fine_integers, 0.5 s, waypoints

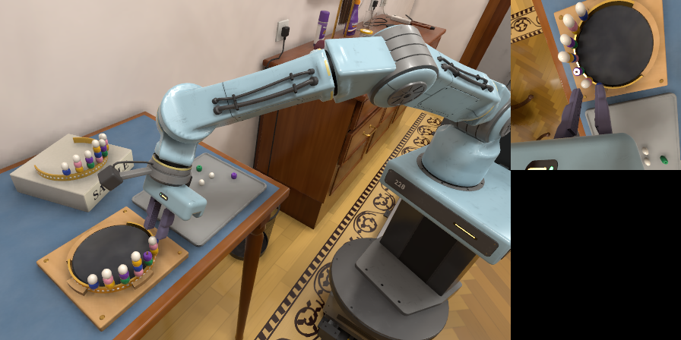R 806 -130 863, 40 13 -91, 30 -95 0, 20. Camera 905 257 1289, -49 -62 -61, -83 55 10
80643,-13010,86335,-29698,-4623,-6566,2031

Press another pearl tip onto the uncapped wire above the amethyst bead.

65510,-26703,83700,-28604,-7038,-7055,2030
